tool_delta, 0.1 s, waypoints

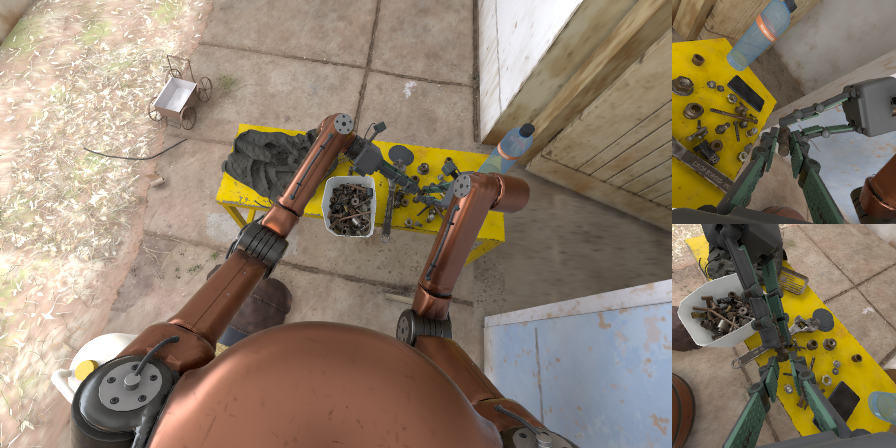R 258 808 404, -31 85 42, 48 -24 84, 20. L 211 800 428, 83 43 -35, -1 -63 -78, 21. Camera 1421, 0 93 36, 100 0 0

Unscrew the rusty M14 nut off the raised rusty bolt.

R500500499500500500481 L500500500501499501512
